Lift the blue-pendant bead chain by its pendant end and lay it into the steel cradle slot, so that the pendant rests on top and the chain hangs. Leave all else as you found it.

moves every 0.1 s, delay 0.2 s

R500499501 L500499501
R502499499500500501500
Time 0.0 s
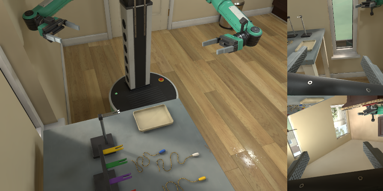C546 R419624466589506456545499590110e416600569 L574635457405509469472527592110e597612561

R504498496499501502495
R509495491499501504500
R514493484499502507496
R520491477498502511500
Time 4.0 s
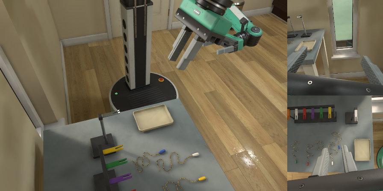C546 R519574348459589480455500589026e483542432 L574635457405509469472527592110e597612562

hold
hold
hold
R498499503
R498499504
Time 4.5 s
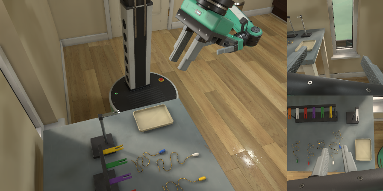C546 R519574348460589479455500589026e484541432 L574635457405509469472527592110e597612562

R498499503
hold
hold
hold
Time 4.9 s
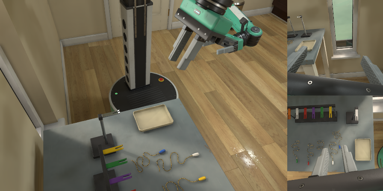C546 R519574348460589479455500589026e483542432 L574635457405509469472527592110e597612562

R499500502 L500501501
R499504502e503500500 L500504501e500504497
R499508502e503505500 L499508501e500509497
R499511502e504509500 L499511501e501513497
R499514502e504512500 L499514501e501515497
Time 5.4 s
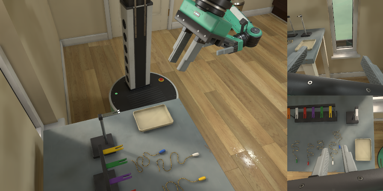C546 R519576349460589479455500589026e483542432 L574636457405509469472527592110e597613562

R499518502e504515501 L500518501e501518497
R499521502e505517501 L500521501e500520496
R499523502e505519501 L499523501e500520496
R499524502e504519501 L499524501e500520496
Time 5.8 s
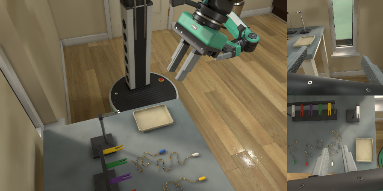C546 R519583349460589479455500589026e483549432 L574644457405509469472527592110e597620562

R499522502e504518501 L499522501e500520496
R499519501e504516500 L499519501e500519496
R499519502e504516500 L500519501e500520497
R499518502e504516500 L500519501e501520497
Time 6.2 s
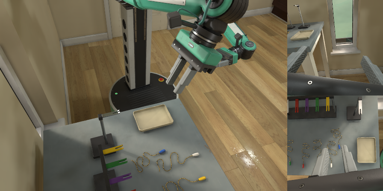C546 R519594349460589479455500589026e483559432 L574655457405509469472527592110e597629561

R499520502e504518501 L499520501e501520497
R499518502e504517501 L499518501e501520497
R499519502e504516500 L500519501e500519497
R499518501e504516500 L500519501e500519497
